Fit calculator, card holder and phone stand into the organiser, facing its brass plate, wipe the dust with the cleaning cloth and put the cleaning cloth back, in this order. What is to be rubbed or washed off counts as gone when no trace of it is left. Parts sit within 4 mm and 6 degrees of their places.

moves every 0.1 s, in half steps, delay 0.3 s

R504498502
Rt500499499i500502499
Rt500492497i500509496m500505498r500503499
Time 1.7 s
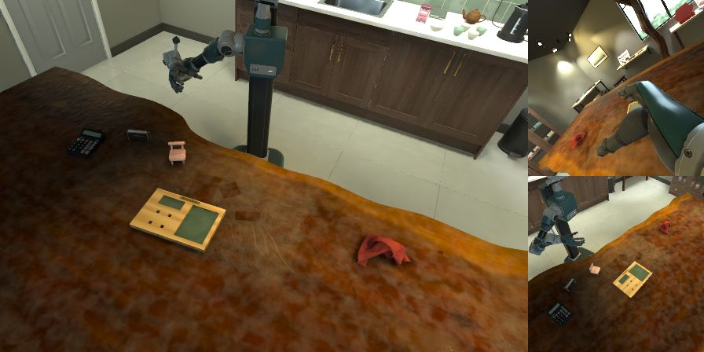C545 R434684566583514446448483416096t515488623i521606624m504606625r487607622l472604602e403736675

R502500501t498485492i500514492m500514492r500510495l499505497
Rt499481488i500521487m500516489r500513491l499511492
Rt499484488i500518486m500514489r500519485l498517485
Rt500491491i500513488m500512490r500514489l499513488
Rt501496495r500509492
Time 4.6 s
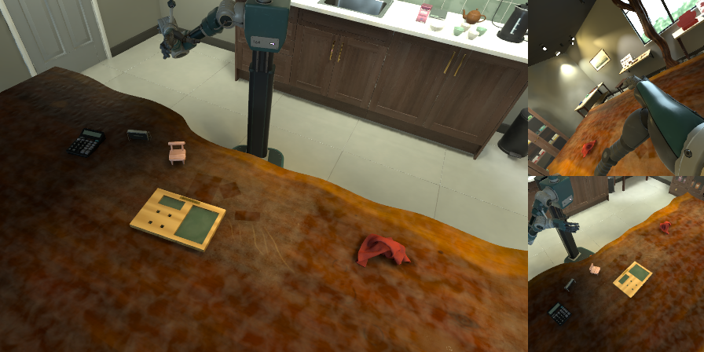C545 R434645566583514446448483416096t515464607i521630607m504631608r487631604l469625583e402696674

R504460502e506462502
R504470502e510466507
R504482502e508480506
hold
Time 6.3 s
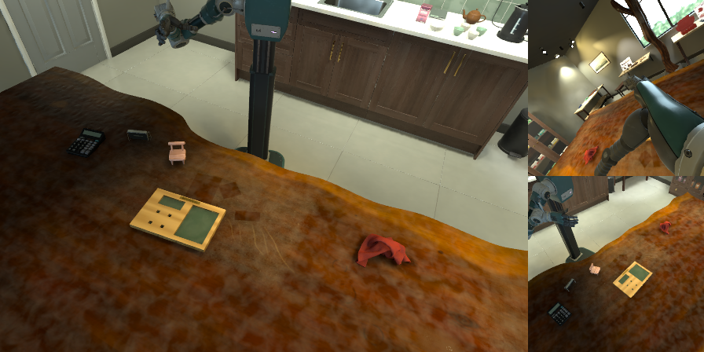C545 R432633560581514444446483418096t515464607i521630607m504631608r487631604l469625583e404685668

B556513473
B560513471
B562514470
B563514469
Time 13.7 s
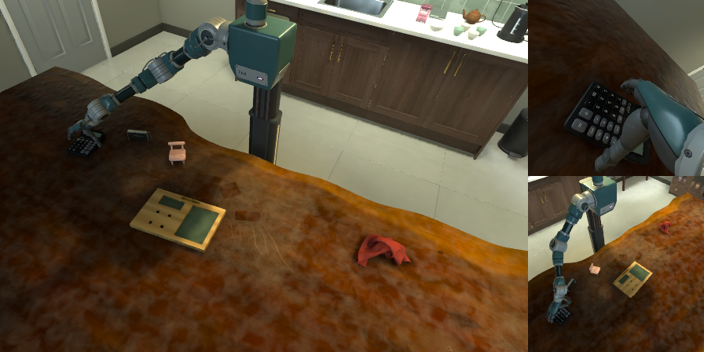C545 R308766552494600494403496525096t515472614i521622615m504622616r488622612l471618591e402688589

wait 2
Rt500503501i500497502m500497502r500497502l500499501
R504498502m500499500r500493505l501494505
Rt500507503i500495502m500498500l501494506
Rt500502502i500494503m500496503r500497502l500499501
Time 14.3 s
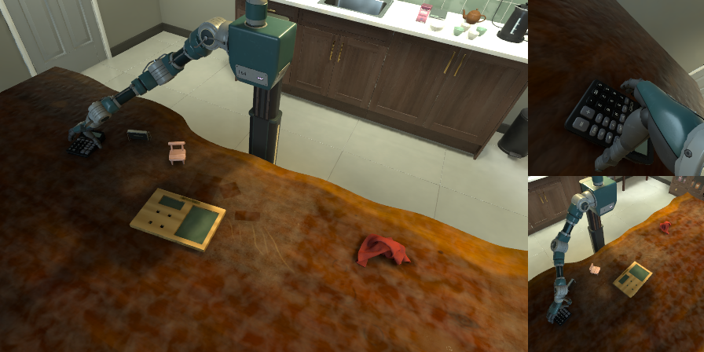C545 R308767552494600494403495525096t515473614i521621615m504621616r488621612l471618591e402688588

R504496502t500508505i500490506m500490507r500494504l500496503
Rt500508505i500491506m500490507r500489505l500492506
Rt500508505i500490506m500488506r500488504l500489508
Rt500502501i500499500m500501500r500501500l500495504
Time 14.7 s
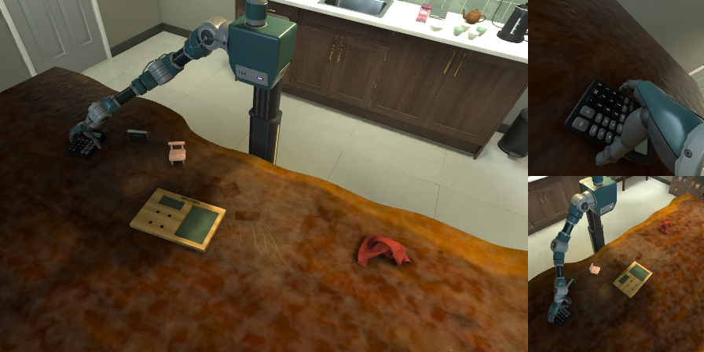C545 R308767553494600494403495525096t515479618i521613620m504616620r488614617l472613596e402688588

Rt500503500i500498500m500502498r500503499
Rt500511502i500496501m500501498r500502499
Rt500511502i500493502m500497500r500498501
Rr500498501
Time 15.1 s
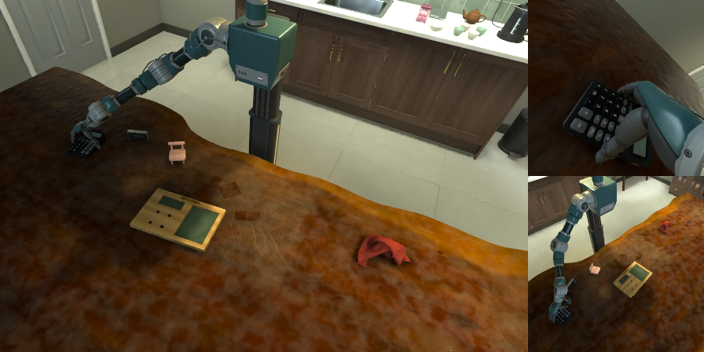C545 R308767553494600494403495525096t515481620i521610622m504610624r488609620l472604603e402688588

Rt498509502i500488504m500493502l500498501
Rr500496501
hold
Rr500497501l499501499
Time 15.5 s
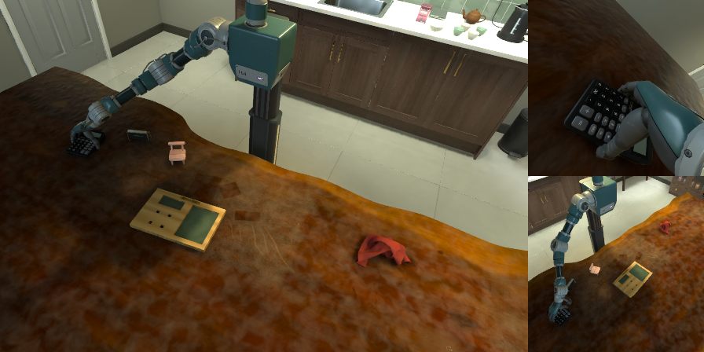C545 R308767553494600494403495525096t516486621i521611621m504610622r488611620l472603603e402688588

hold
R504488502498498499500
R504468502
R510454498500490500500e492472534
R519456491500478500500
R531466485500468500500
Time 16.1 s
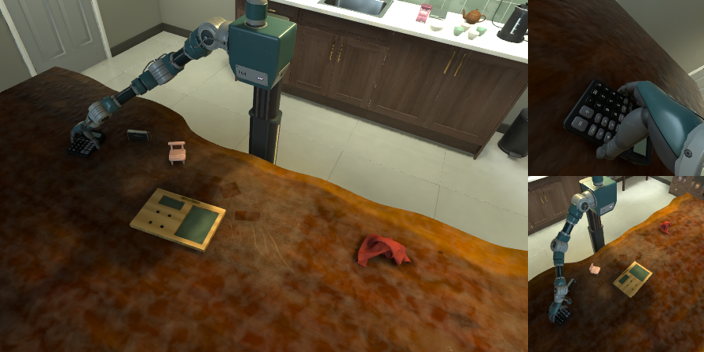C545 R308766553494600494403495524096t516486621i521610622m504610623r487610620l473600605e402687590

R532472481500464500500t497509502i500488504r501497501l498504498
R536476478500462500500
R539478475498460499500
R548482470498460499500
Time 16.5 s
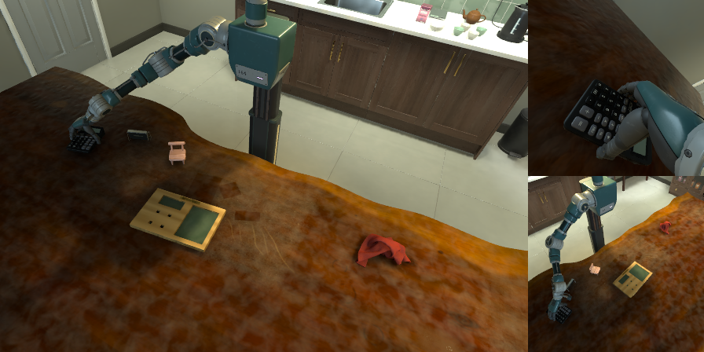C545 R311759551494600493401495511096t516486621i521610622m504610623r487610620l473600605e401682597

R554484467498460499500i500489504m501495502l500499500
R561490461500460500500
R565490456500462500500
R573494451500462500500l499503499
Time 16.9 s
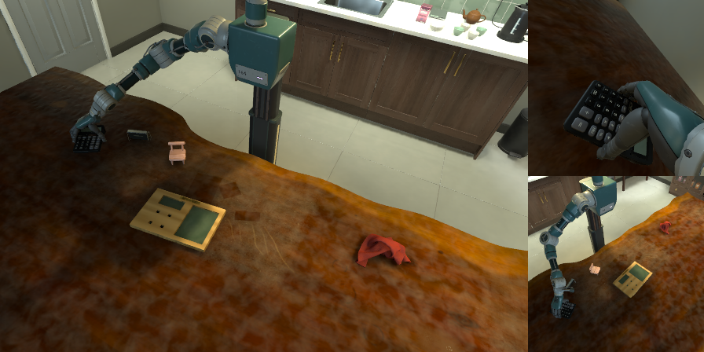C545 R319754544496600492402495480096t514485621i521610622m504609623r488610620l471603603e401674607

R577496448498460499500
R579498447498460499500e487478501
R578496446498462499500t499509501l501500500e484476497
R578496445499462502500e483480493
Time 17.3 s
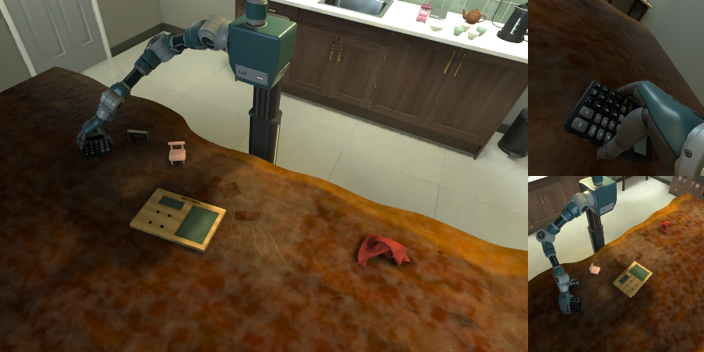C545 R332753535498600491411494455096t514485621i521610622m505610624r488610620l472602604e400670610

R578496445499460502500e482482486
R578496445500460500500
R578496445498460499500
R578496445498462499500
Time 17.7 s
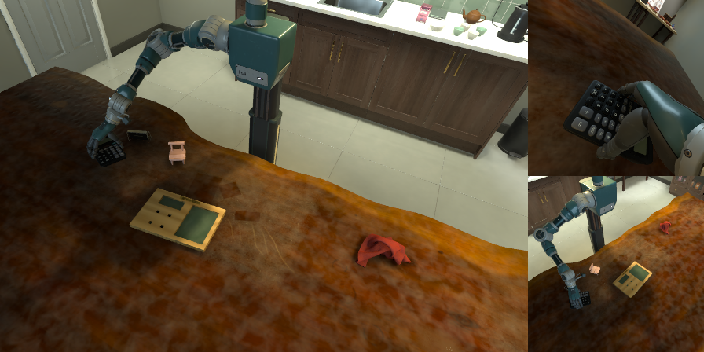C545 R348753523500600490427493432096t515486621i521610622m505610624r488610620l473603603e398667609

R578496446500462500500m500495500r500496501l499500500
R578496446500460500500
R578496446500460500500
R578496445498460499500
